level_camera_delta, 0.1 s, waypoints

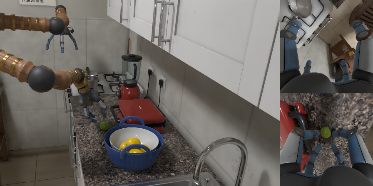R -200 735 1497, 40 91 12, -82 30 49, 66, tips 0 -44 179, 41 0 178, 0 41 178, -41 0 178. L -580 488 2159, 0 100 0, 29 0 -96, 195, tips 0 110 179, 110 0 179, 0 -110 179, -110 0 179. Camera 831, 2 36 93, 100 -7 0

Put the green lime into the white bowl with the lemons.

R501500499500500500501t500501500i502500501m500502501r498500501 L500500500500500500500
